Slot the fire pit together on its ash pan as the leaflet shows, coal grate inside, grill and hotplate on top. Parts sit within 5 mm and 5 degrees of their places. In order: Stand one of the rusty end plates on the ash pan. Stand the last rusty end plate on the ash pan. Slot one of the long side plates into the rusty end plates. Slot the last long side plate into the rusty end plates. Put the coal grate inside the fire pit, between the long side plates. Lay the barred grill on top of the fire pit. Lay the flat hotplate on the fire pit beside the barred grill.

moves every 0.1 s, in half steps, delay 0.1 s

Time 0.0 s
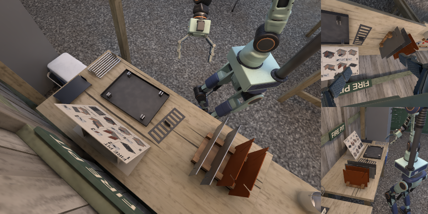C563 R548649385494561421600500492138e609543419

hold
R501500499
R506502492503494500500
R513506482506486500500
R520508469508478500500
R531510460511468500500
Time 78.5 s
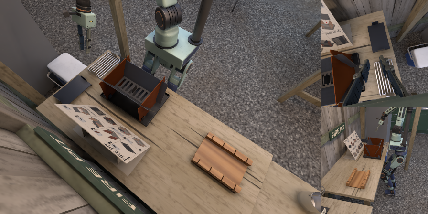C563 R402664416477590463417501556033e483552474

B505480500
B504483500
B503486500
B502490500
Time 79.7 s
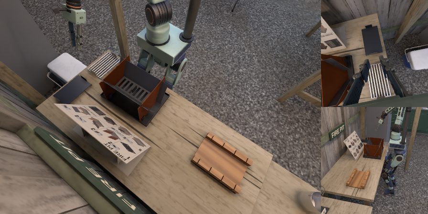C563 R391664421478590463415501553033e471552480

R496508487503464500500
R496512487501458501500
R495516491501450501500e451552541
R494522494501446501500e444564543
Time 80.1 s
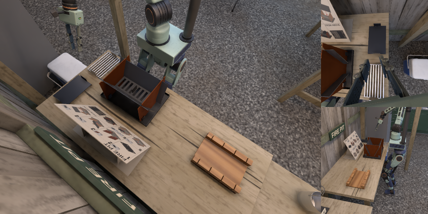C563 R390666418487591459405500530033e464559486

R493530496500442503500e441570537
R492538500501440504500e439578531
R493546504501440501500e437584527
R494552508500442500500e440586519
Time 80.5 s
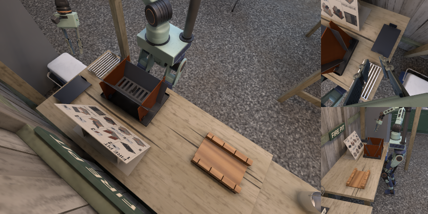C563 R389672418504591458401498486033e451574494

R495558513500444500500e445586512
R498560513500448500500e450586506
R501560513499452499500e455586502
R503560514500456497500e460580496
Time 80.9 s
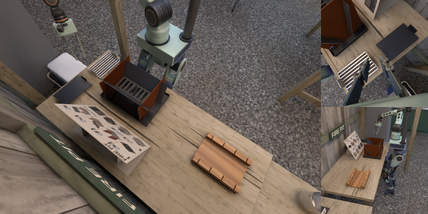C563 R388684420521590463416498446033e438594497

R505554511500464497500e468568492
R507548510499470496500e476556492
R507538510499476496500e482540490
R504526507500484497500e489530494
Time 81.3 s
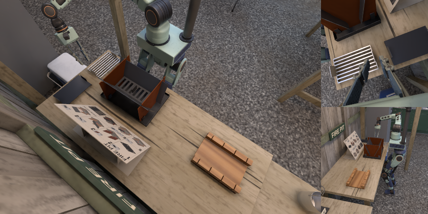C563 R389696423534589470435499424033e431610496

R504514502500492500500
hold
hold
R500500500
